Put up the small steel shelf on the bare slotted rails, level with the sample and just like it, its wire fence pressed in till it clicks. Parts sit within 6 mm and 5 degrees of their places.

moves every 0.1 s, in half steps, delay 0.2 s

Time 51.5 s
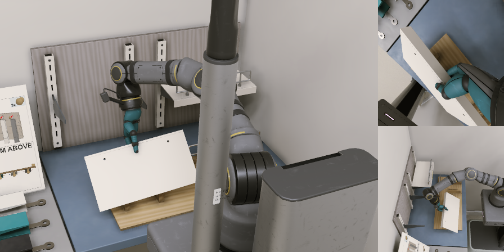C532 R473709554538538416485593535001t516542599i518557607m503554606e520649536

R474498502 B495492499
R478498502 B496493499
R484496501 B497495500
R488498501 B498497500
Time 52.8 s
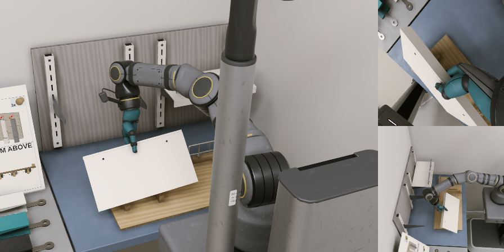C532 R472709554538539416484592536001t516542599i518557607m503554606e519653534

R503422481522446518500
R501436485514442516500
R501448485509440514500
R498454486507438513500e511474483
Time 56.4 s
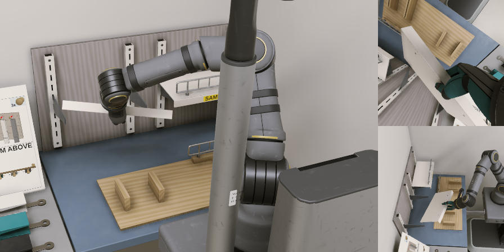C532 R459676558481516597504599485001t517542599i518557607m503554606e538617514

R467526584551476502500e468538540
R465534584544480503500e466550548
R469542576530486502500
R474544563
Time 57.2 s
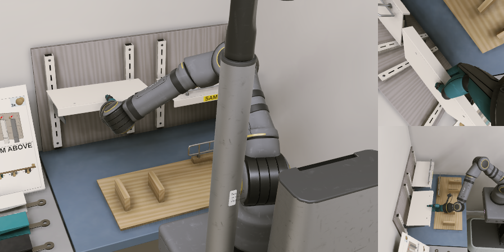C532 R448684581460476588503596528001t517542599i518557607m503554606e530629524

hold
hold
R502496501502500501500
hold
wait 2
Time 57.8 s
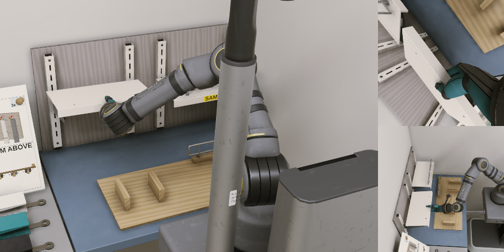C532 R448685582460475588502596528001t517542599i518557607m503554606e529629525

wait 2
R495508518503500499500
R491520531506502497500
R491530531508502497500
R494532520509502500500
R498532508510500503500
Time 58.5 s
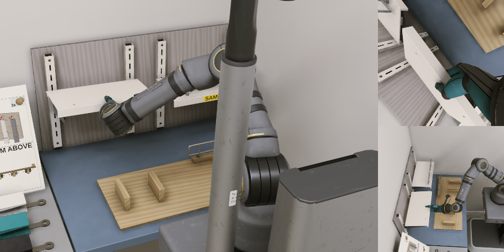C532 R448686584460474588503596529001t517542599i518557607m503554606e528631526

R501530503513500505500
R502530501517500507500
R503526499519500507500e485536517
R503518499
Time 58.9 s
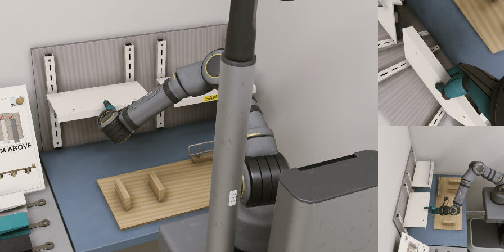C532 R447692586461470587503594534001t517542599i518557607m503554606e525636528

hold
R503502499504500502500
hold
hold
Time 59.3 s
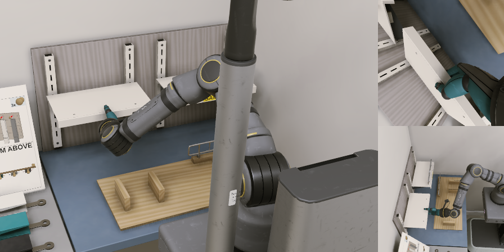C532 R447695586462462584500591541001t517542599i518557607m503554606e523640530

hold
hold
hold
R503496499
R504494500
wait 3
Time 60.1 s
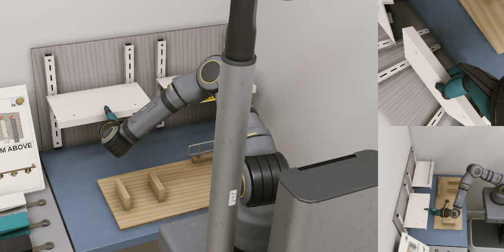C532 R447695586462462584500591541001t517542599i518557607m503554606e523640530

hold
Rt499497498i500514500m500513500
Rt498477504i500521500m500515501
Rt500468506i499522499m501515500
R500502500t500471505i499519496m500515499
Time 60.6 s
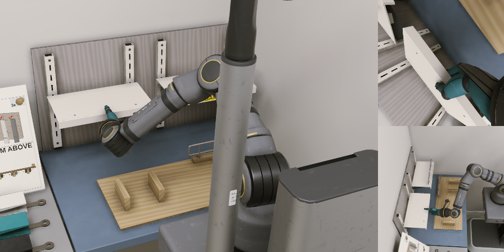C532 R447695586462461584500591542006t517542597i518564608m503559606e523640530

Rt499481502i499509497m500511499
Rt498490500i500505498m500506499
R503500499t497493501i501504499
Rt498495501
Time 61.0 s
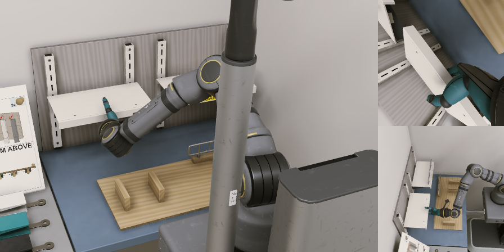C532 R447695586462461584500591542056t516510604i517583606m503577606e523640530

Rt498496501
Rt499497500
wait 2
R502506501
R505510496
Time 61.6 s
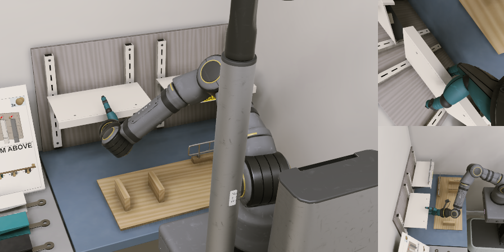C532 R447695586462461584500591542066t513503604i518587605m503577606e523640530

R513512475
R522508453
R530506434
R532502431e508482493
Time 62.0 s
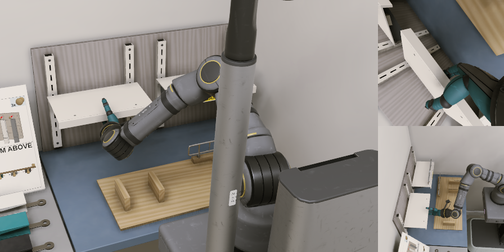C532 R448697584462461584500591542066t513503604i518587605m503577606e523641530

R524502449
R515500472
hold
hold
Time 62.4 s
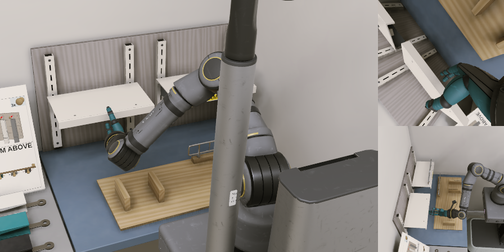C532 R452697574462461584500591542066t513503604i518587605m503577606e524638529

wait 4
R499500502
hold
hold
hold
R535514507472504510500t500504500i499498500m500497499
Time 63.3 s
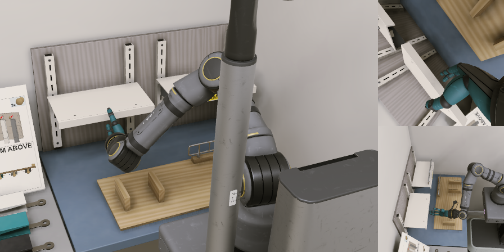C532 R453697573462461584500591542066t513503604i518587605m503577606e524638529

R570526514445508519500t500509500i499492500m500492500
R596534519425512526500t500513500i499489500m500488500e618452494
R606534521420516533500t500512500i500489500m500488500e629454486
R605532523419520534500t500511500i500489500m500488500e627462478
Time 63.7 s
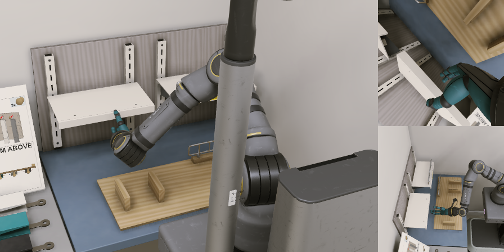C532 R459701575466474590495596526056t513508604i518581606m503572605e528636529

R603528527422526538500t500509500i500488500m500488500e617468471
R602524529425532540500t500509500i500489500m500492500e605476467
R601522532428538544500t500502500i500488500m500495500e593484469
R597518535436546545500t500503500i500488500m500497500e584496474
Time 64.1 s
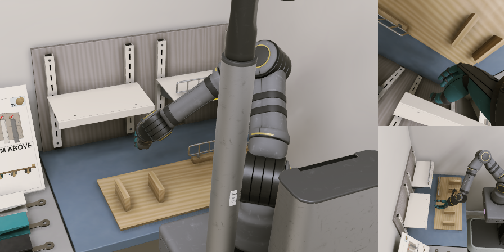C532 R476707579479511597478596484029t513521604i517567605m503557606e548629527

R593516537441552548500t500499500i500499500m500499500
R592514536447556549500t501511497i500495498m500495498
R587514536454560550500t500501500i500496500m500499500
R584512535459562553500t500505499i500495499m500498499
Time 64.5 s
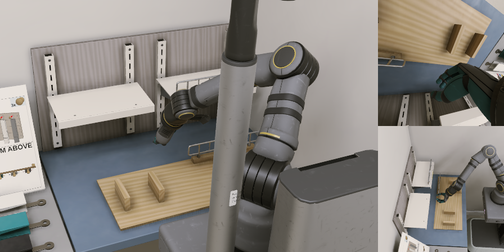C532 R492712584496542590448577462019t513523604i517557606m503553605e562628522

R579512534463564553500t501515494i500488496m501495498
R577510534469564556500t500499500i500499500m501500500
R575510533472564558500t500507498i500494499m500498500
R572508531476564560500t499490504i500505503m500504502e563534474
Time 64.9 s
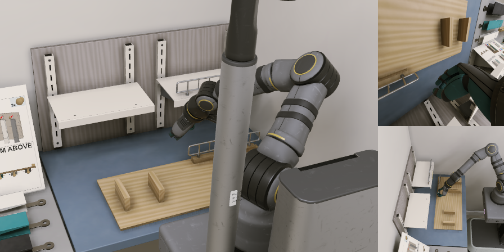C532 R506714589509563577418548470001t514535601i517548603m504549604e574632520

R570508530479564561500i500504501
R567508528481564562500m500503501
R565508527482562565500
R561508525482560565500t500499500
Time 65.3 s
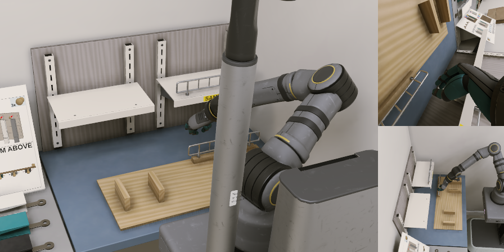C532 R517716594511577563401515499011t513528604i518551605m504552605e584637517

R560506524484560566500
R559506522484560566500
R557506521484562566500
R554508517485562564500
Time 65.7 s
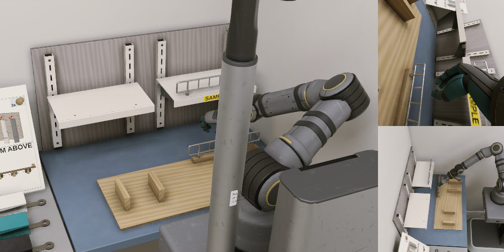C532 R527718597501585552407481532014t513526605i518553605m504553605e590640513

R551508515485564564500
R546508511484564561500
R543508509487564556500
R531506505489548539500
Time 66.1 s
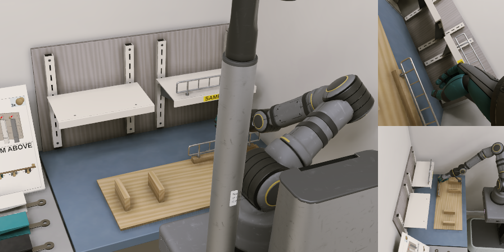C532 R535719600486588546436457563014t513526605i518553605m504553605e592640510

hold
hold
hold
hold
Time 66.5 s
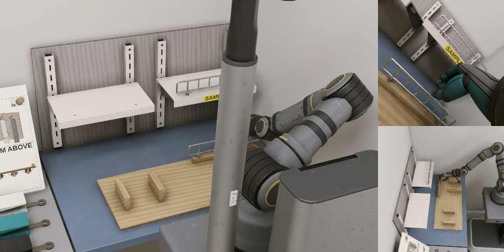C532 R539720601479587545464450579014t513526605i518553605m504553605e591639510

hold
hold
hold
R497500501
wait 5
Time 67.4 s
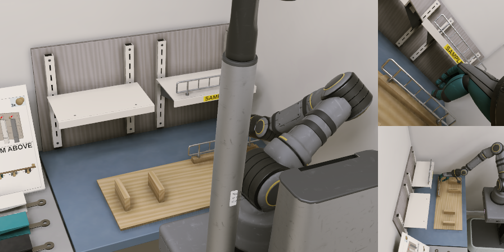C532 R539720601479587545464450579014t513526605i518553605m504553605e590639511

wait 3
R494518512502500501500t500501500i500499500
R489536521
R486546527
R487544525
R491538522501502498500
R493532519
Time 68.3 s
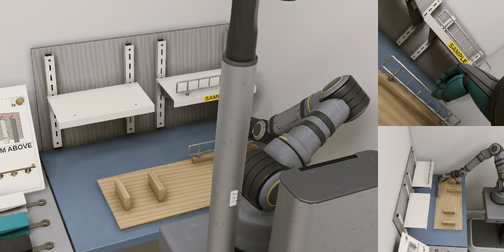C532 R538724603479586546464450579013t513527605i518552605m504553605e590643514

R494522511
hold
hold
hold
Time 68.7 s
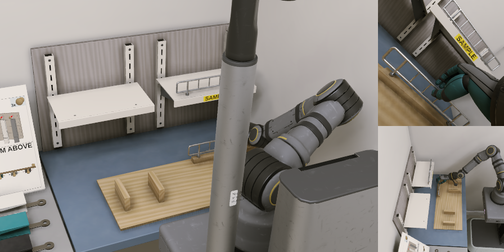C532 R537730606479586546465450579013t513527605i518552605m504553605e589648519

R499500502t500503500i500498500m500497500
Rt500505500i500496500m500495500
Rt500505500m500495500
Rt500505500i500496500m500494500
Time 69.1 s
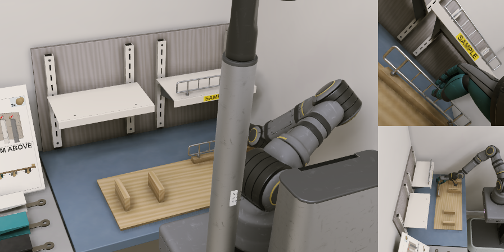C532 R536730606480586546465450579010t513528605i517551605m504551606e589648519

Rt500505500i500496500m500494500
Rt500506500i500496501m500494500
Rt500501499i500495500
Rt500504499i500499499m500498499
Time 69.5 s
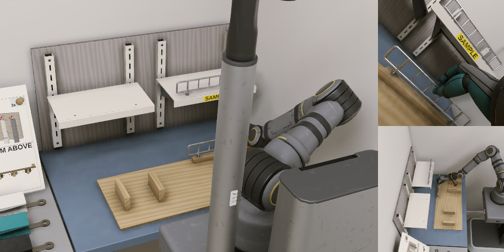C532 R536730606480586546465450579000t513533605i518546605m504545606e589648519

Rt500504498i500499498
Ri500501499
hold
hold
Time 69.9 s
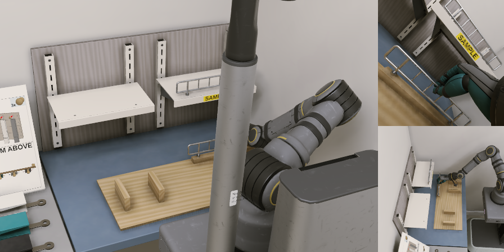C532 R536730606480586546465450579000t513534605i518545605m504543606e589648519

hold
hold
R502498501
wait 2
R500498500
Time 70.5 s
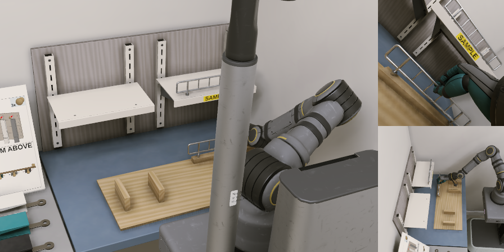C532 R536730606480586546465450579000t513535604i518546605m504544606e589648519

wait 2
R500488500
R500476500
R501464498i500499500m500498499
R501456494
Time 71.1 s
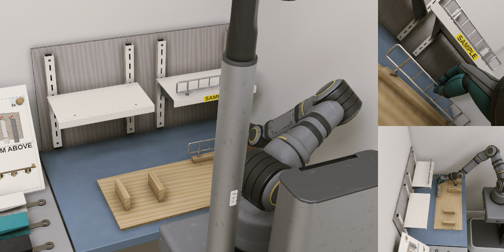C532 R537729606480586546465450579000t513535604i518546605m504544606e589648519

R502452492
R505454491
R501466494
hold
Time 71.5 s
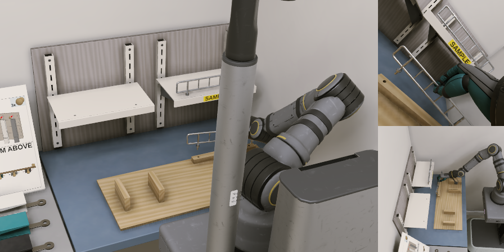C532 R537723605480586546465450579000t513535604i518546605m504543605e588643516

hold
R500498500
hold
hold
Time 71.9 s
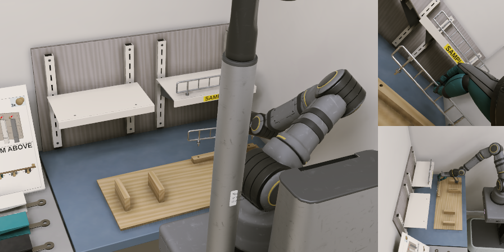C532 R537720605480586546465450579000t513535604i518546605m504543605e588639514

R465468482500498500500
R432436462500496500500e457432482
R403412445e433406472
R395404438498496499500
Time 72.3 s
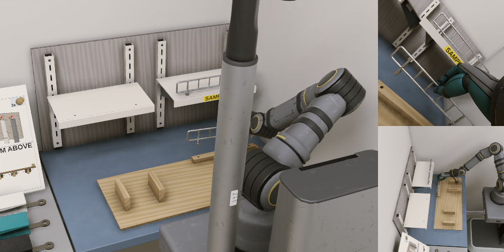C532 R535717604479586546465449579000t513535604i518546605m504543605e587638514

R390406438498496499500
R385408440498496499500
R378412443498496499500
R375418446499496497500
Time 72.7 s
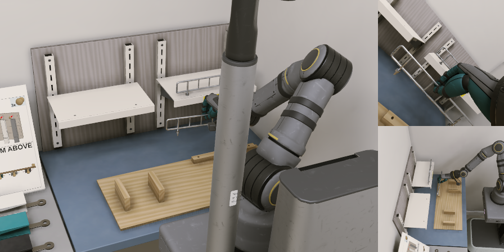C532 R518702594478587545463450578000t513535604i518546605m504543605e576623508

R371424449500494500500
R368428451500494500500
R363432456
R360436461500496500500
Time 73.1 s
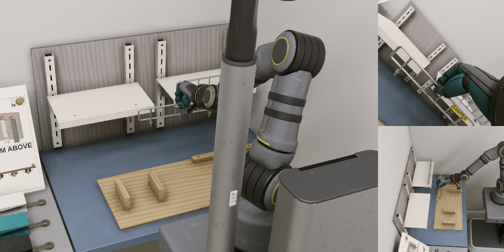C532 R498689585478587544460450577000t513535604i518546605m504543605e557610499

R362442466500496500500
R366450475500494500500
R373464488
R384478502498496499500e481524571
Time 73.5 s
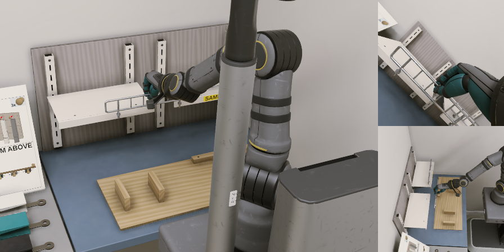C532 R476679579477587544459450576000t513535604i518546605m504543605e544607492

R397496521498496499500
R411510537
R425518544
R439520543500498500500
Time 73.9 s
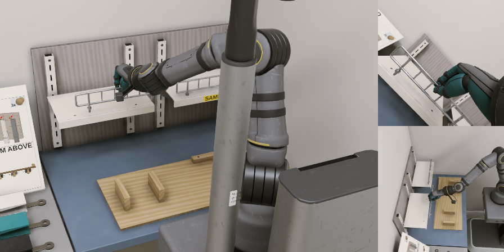C532 R457676579477587543457451576000t513535604i518546605m504543605e540610500

R459514531
hold
hold
hold
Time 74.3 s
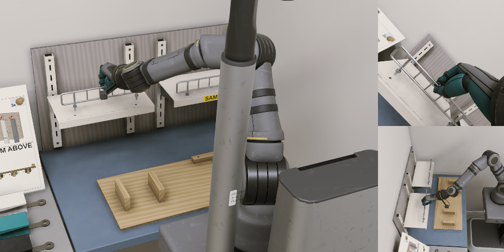C532 R448679585477588542455452575000t513535604i518546605m504543605e536617513

hold
hold
R502500501
hold
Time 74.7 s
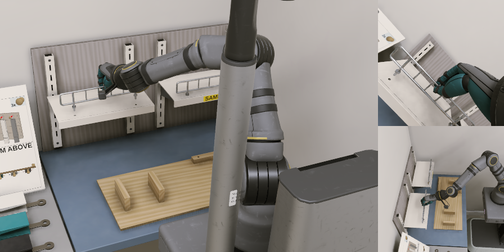C532 R447679586476587543456451575000t513535604i518546605m504543605e535618514

hold
hold
hold
hold
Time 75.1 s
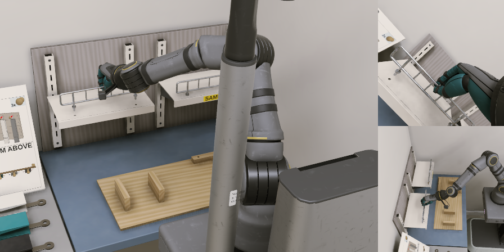C532 R447679586476587543456451575000t513535604i518546605m504543605e535618514

R503508499497500501500
R504516497497502501500
R504518497
hold
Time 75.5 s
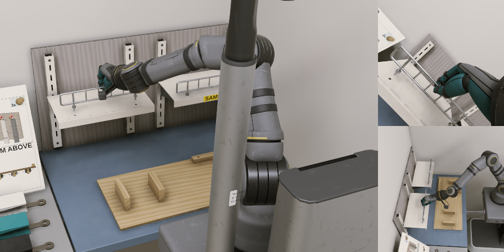C532 R447680586476587542456452575000t513535604i518546605m504543605e535618514

R503504499499500502500
hold
hold
hold
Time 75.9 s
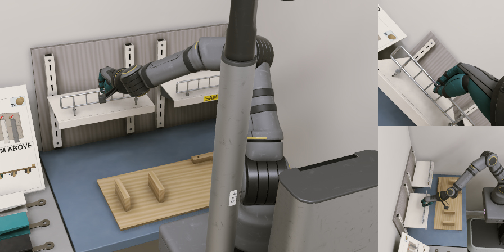C532 R447682585476588542457452576000t513535604i518546605m504543605e535618515

hold
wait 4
R502502501
R502506501502500501500
R502510501
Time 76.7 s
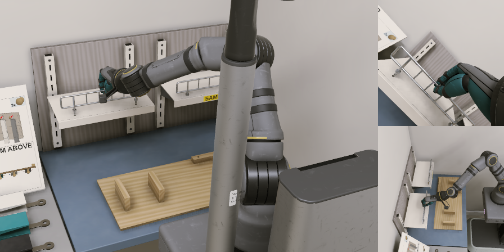C532 R448682585476588541456452576000t513535604i518546605m504543605e535618515

R502512501
R500514500
R500514500
hold
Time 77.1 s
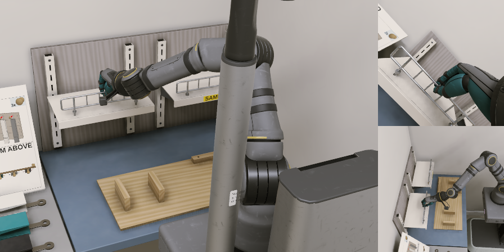C532 R448683585475587542457451576000t513535604i518546605m504543605e535619516

hold
hold
hold
hold
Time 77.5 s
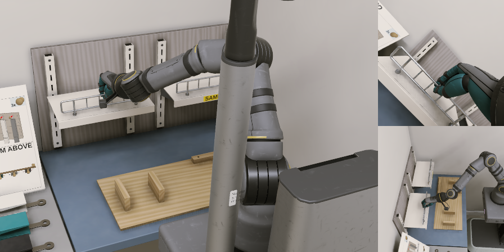C532 R447685585475587542457451576000t513535604i518546605m504543605e535620517

hold
R502500501
R504500500
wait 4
Rt500501500
Rt500499500i500499500m500499500
Ri500501500m500501500
Rt500498500i500502500m500502500
Rt500498500i500503500m500503500
Rt500497500i500504500m500504500
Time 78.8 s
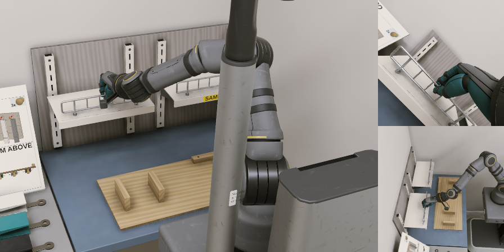C532 R448685585475587542457451576000t513534604i518546606m504543606e535620516

Rt500494500i500505500m500508500
hold
Ri500502500
hold
